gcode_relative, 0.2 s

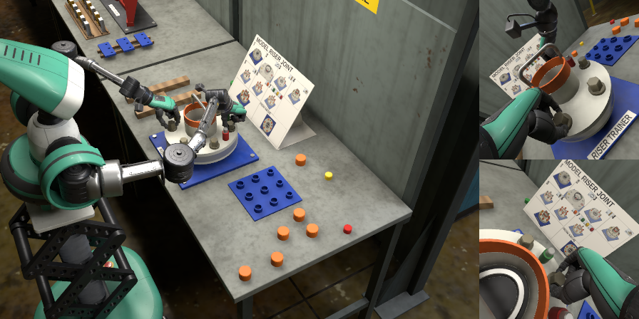R 653 20 952, -8 4 -100, 94 34 -6, 12, tips 15 27 125, 15 66 126, 7 43 74, -10 40 66, -21 39 60. L 456 127 954, 11 -8 -99, -96 26 -13, 12, tips 15 -28 125, 15 -67 125, 6 -43 74, -10 -40 66, -21 -39 60. Base. Camera -23 -1310 2220, 34 63 -70, 88 -48 -1

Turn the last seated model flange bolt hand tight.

T1 G91 G1 X-0.2 Y-0.4 Z0.2 A0.0 B0.0 C-0.4 S0.0
T1 M100 (thumb) 1.5 3.9 -3.0
T1 M100 (index) 1.5 -5.4 -3.6
T1 M100 (middle) 0.8 -0.5 -1.9
T1 M100 (ring) 0.0 -0.1 -1.7
T1 M100 (little) 0.1 0.0 -1.2
T2 G91 G1 X-0.2 Y0.0 Z0.4 A0.0 B0.0 C-0.2 S0.0
T2 M100 (thumb) 0.6 -4.5 -3.5
T2 M100 (index) 0.9 4.2 -2.7
T2 M100 (middle) 0.0 0.2 -1.2
T2 M100 (little) -0.1 -0.5 -1.0
